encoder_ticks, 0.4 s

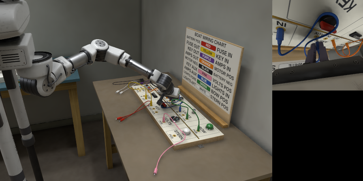R joints -45 99 115 87 -55 -67 -101, 909 156 67, 48 47 -74, -70 71 -1, 11. Torso joints 653. Base. Camera 351 -925 700, 27 86 -43, 95 -30 -1
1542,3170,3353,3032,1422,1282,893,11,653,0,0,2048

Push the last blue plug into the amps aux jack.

1548,3159,3360,3023,1429,1281,895,0,653,0,0,2048
